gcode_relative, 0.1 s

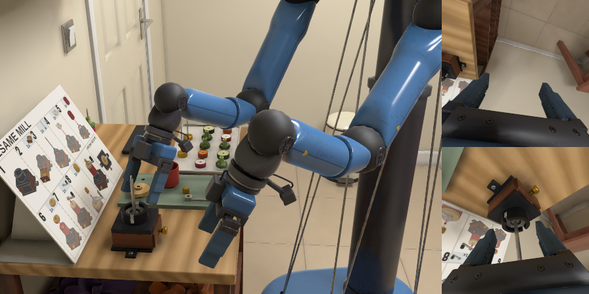R 707 -61 976, 49 13 -86, -25 97 0, 74. L 740 262 1048, 41 -22 -88, 55 83 5, 94. Base. Camera 1151 876 1592, -52 -73 -44, -81 59 -1

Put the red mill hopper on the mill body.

T1 G91 G1 X-20.0 Y-11.1 Z0.5 A0.0 B0.0 C-0.2 S80.3
